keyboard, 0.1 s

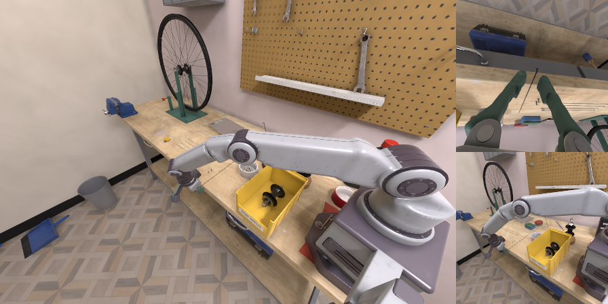R -131 541 432, 14 92 37, -72 -16 67, 22. Camera 558, 0 62 78, 100 0 0

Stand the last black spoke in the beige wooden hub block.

> f3 w1 x1
